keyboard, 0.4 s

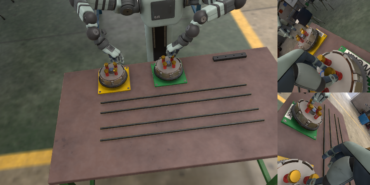R -200 894 949, 0 100 1, 91 0 -41, 35, tips 12 6 105, 12 72 106, 5 36 62, -9 34 55. L 109 934 1005, 0 100 0, 100 0 2, 8, tips 21 -25 104, 13 -54 105, 6 -38 53, -8 -36 47. Base. Camera 1052, -7 78 63, 100 9 0

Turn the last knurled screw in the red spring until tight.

L> q15 z2 thumb 5 24 8 index -4 -23 9
